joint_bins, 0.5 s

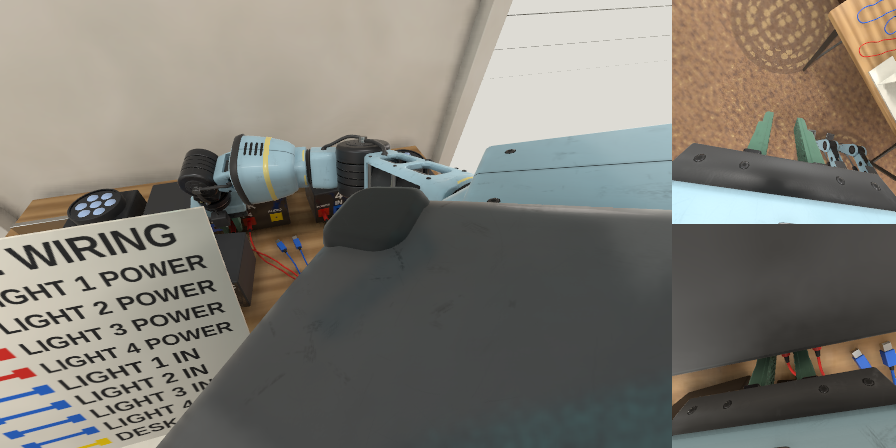R joints 86 37 -70 76 -123 86 -100, 609 -309 48, 15 -14 -98, -70 -72 0, 23. L joints 86 125 -52 118 111 -75 -1, 288 570 332, 35 0 -94, -1 -100 0, 30. Torso joints 436. Base. Head -58 48. Camera 139 -67 566, 36 -57 -74, -85 -53 0

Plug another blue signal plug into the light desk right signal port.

121 170 133 192 152 136 107 71 128 128 128 128 128 128 128 70 128 128 128 128 128 128
